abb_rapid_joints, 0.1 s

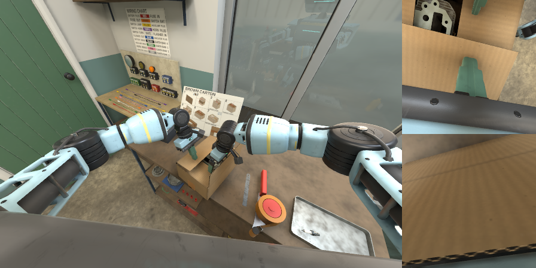R joints 93 15 -106 82 84 -65 15, 488 -35 125, 7 9 -99, -80 60 0, 110. L joints 80 23 -80 74 94 -82 -78, 488 78 152, -21 -31 -93, -82 58 -1, 0. Torso joints 510. Base. Head 6 43. Camera 105 9 661, 73 7 -68, 10 -99 0
T_ROB_R: MoveAbsJ [93.4,15.5,-106.0,82.2,84.4,-65.5,15.4], vmax, fine, tool0;
T_ROB_R: g_MoveTo 109.7;
T_ROB_L: MoveAbsJ [79.8,23.4,-80.0,74.0,93.5,-81.5,-77.9], vmax, fine, tool0;
T_ROB_L: g_MoveTo 0.0;
Set_torso [510.0];
Set_base [0.0,0.0,0.0];
Set_head [5.9,43.0];

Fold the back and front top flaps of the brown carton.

T_ROB_R: MoveAbsJ [93.2,15.6,-105.9,82.1,84.4,-65.1,15.2], vmax, fine, tool0;
T_ROB_L: MoveAbsJ [79.5,23.2,-80.0,73.9,93.8,-81.4,-78.1], vmax, fine, tool0;
Set_base [-0.1,-0.1,0.0];
